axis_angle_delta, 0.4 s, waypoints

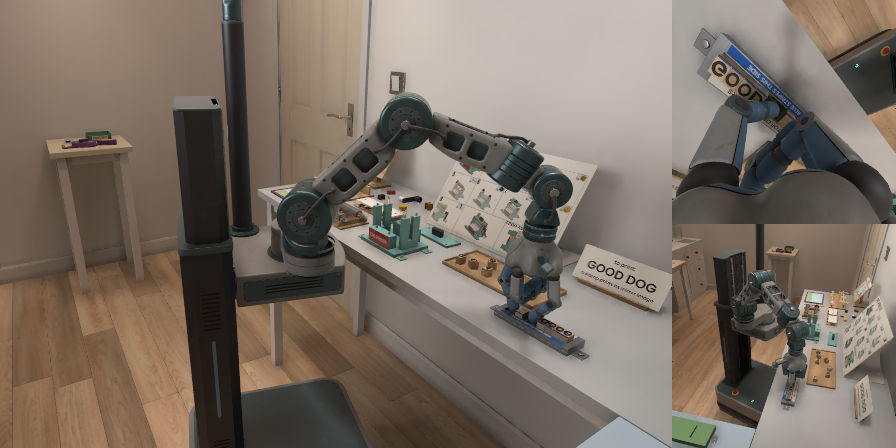R 447 -370 33, 0 0 -100, -27 96 0, 26, tips 0 -22 157, -23 0 94, 0 23 157, 16 0 122. Base. Camera -178 -1048 528, 28 89 -36, 96 -29 2

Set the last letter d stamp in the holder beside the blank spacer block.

position: 0.0 0.0 1.7; gripper: 2.5; thumb: 0.0 0.1 0.0; index: -0.1 0.0 0.4; middle: 0.0 -0.1 0.0; ring: 0.8 0.0 -1.6
base: 0.0 0.0 0.0
